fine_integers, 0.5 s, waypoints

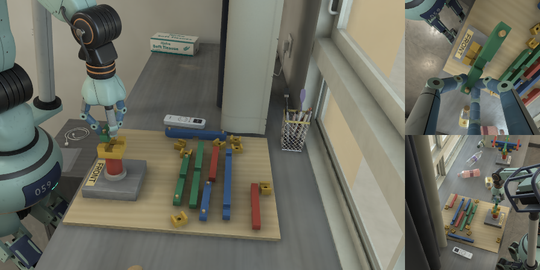R 311 -10 1002, -4 3 -100, 94 35 -3, 11, tips 0 -18 145, 6 10 141, -5 10 141. Base. Camera 801 -591 1466, -33 77 -54, 91 41 3
31108,-1045,100155,-17646,-25387,59,1067,0,-1806,14519,573,952,14144,-472,975,14098,0,0,0

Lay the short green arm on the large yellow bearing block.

30798,-1418,99623,-17718,-25308,139,1778,0,1108,12570,-1738,-1062,11831,1730,-996,11928,-2,-4,0
